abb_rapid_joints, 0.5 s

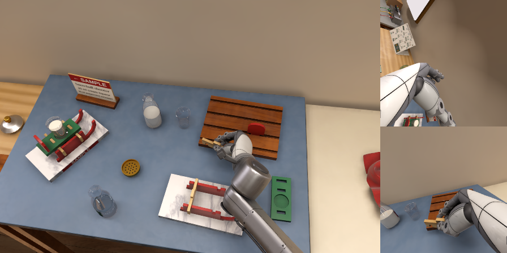R joints -9 49 -24 108 -1 -30 109, 551 -384 88, 45 54 -71, 77 -64 1, 3, tips 17 39 134, 27 57 136, 7 59 135, -11 44 66. L joints 25 71 27 116 -101 76 -67, 550 349 654, 58 -80 -17, -72 -60 35, 104, tips 9 10 133, 25 -112 135, 6 -113 135, -11 -113 131. Torso joints 908. Camera 28 -282 996, 55 -2 -83, -11 -99 -5
T_ROB_R: MoveAbsJ [-9.0,48.8,-23.5,107.8,-0.8,-30.4,108.8], vmax, fine, tool0;
T_ROB_R: g_MoveTo 3.1;
T_ROB_R: Set_thumb [16.6,38.9,134.2];
T_ROB_R: Set_index [26.8,57.0,135.6];
T_ROB_R: Set_middle [6.7,59.3,135.0];
T_ROB_R: Set_ring [-10.9,43.6,65.7];
T_ROB_L: MoveAbsJ [25.2,70.8,27.4,115.8,-101.3,75.8,-66.8], vmax, fine, tool0;
T_ROB_L: g_MoveTo 103.7;
T_ROB_L: Set_thumb [8.8,9.9,133.1];
T_ROB_L: Set_index [24.9,-112.5,134.8];
T_ROB_L: Set_middle [6.5,-112.5,135.3];
T_ROB_L: Set_ring [-11.4,-113.3,131.3];
Set_torso [908.0];

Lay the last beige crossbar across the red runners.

T_ROB_R: MoveAbsJ [-17.5,31.5,-17.6,119.2,-20.5,-52.9,115.9], vmax, fine, tool0;
T_ROB_R: g_MoveTo 0.0;
T_ROB_R: Set_thumb [18.2,54.7,128.9];
T_ROB_R: Set_index [23.9,47.9,131.9];
T_ROB_R: Set_middle [6.0,52.1,131.4];
T_ROB_R: Set_ring [-10.9,45.2,60.8];
T_ROB_L: MoveAbsJ [25.2,70.7,27.3,115.8,-101.4,75.7,-66.8], vmax, fine, tool0;
